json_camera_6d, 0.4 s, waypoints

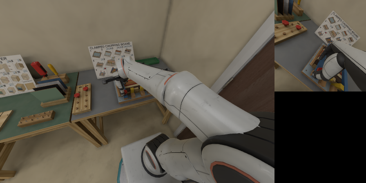R -124 -15 675, 0 68 74, -46 -66 60, 39, tips 24 21 178, 22 101 178, 9 62 105, -14 57 94, -30 56 84. Base. Head -19 47. Camera 595, 0 -68 -73
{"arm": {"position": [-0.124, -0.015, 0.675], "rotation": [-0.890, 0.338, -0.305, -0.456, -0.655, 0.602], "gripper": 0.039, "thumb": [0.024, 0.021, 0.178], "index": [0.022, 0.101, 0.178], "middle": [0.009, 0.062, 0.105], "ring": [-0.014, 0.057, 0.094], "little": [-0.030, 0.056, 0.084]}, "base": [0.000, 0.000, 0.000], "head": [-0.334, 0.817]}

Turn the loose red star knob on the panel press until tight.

{"arm": {"position": [-0.121, -0.040, 0.700], "rotation": [-0.853, 0.380, -0.357, -0.521, -0.631, 0.574], "gripper": 0.024, "thumb": [0.024, 0.036, 0.176], "index": [0.022, 0.101, 0.178], "middle": [0.009, 0.062, 0.105], "ring": [-0.014, 0.057, 0.093], "little": [-0.030, 0.056, 0.084]}, "base": [0.000, 0.000, 0.000], "head": [-0.334, 0.817]}
